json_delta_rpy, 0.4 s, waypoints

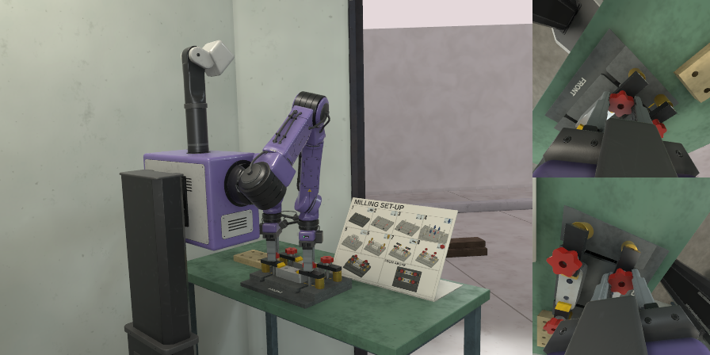R 391 -104 101, -1 0 -100, -84 -55 1, 38. L 390 66 102, -1 0 -100, 84 55 -1, 40. Base. Camera -784 -1189 613, 67 73 -13, 73 -68 -4

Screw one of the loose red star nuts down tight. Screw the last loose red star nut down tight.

{"right": {"position": {"x": 0.7, "y": 0.3, "z": 0.6}, "rotation": {"roll": 0.2, "pitch": -0.3, "yaw": -2.5}, "grip": 0.60}, "left": {"position": {"x": 0.0, "y": 0.5, "z": 0.8}, "rotation": {"roll": 0.2, "pitch": 0.0, "yaw": -2.6}, "grip": 0.60}, "base": {"forward": 0.1, "left": 0.0, "turn_left": 0.0}}
